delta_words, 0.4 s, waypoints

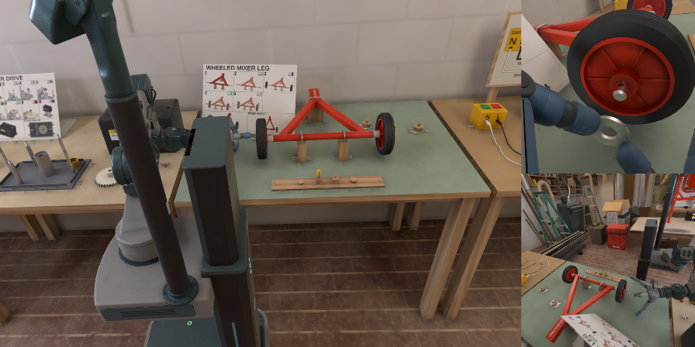R -122 777 1271, 93 24 27, -1 78 -63, 26, tips 0 -22 128, 118 0 143, 0 23 127, -117 0 143. Base. Camera 875, -4 60 80, 100 6 0

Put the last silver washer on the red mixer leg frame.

R right 17 tipright 1 close 15t500506496i504500497m500490492r496500497 B500500500
